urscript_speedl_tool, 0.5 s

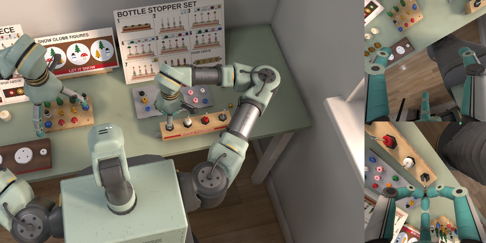R -7 1173 649, 0 100 0, -86 0 -51, 8, tips 0 -11 132, 10 6 133, -11 6 132. L -333 940 540, 0 100 0, 98 0 22, 142, tips 0 82 147, 71 -41 147, -71 -41 147. Base. Camera 1315, 3 88 47, 100 -3 0

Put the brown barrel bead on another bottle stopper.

speedl(in_tool([-0.001, -0.003, 0.026, 0.00, 0.00, 0.00]), a=5) # right
rq_move(255) # right
set_thumb([0.000, 0.000, 0.000]) # right
set_index([0.000, 0.000, 0.000]) # right
set_middle([0.000, 0.000, 0.000]) # right
speedl(in_tool([0.000, 0.000, 0.000, 0.00, 0.00, 0.00]), a=5) # left
rq_move(0) # left
set_thumb([0.000, 0.000, 0.000]) # left
set_index([0.000, 0.000, 0.000]) # left
set_middle([0.000, 0.000, 0.000]) # left
set_base([0.000, 0.000, 0.000])
